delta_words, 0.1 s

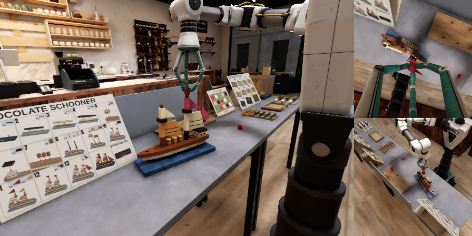R 39 102 705, -3 100 -1, 81 3 58, 16, tips 0 -15 198, 11 7 198, -13 7 198. Base. Camera 386, -1 30 95, 100 3 0

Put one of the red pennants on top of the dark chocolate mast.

R down 6 near 1 close 15t500507498i490495496m510494496 B500500500
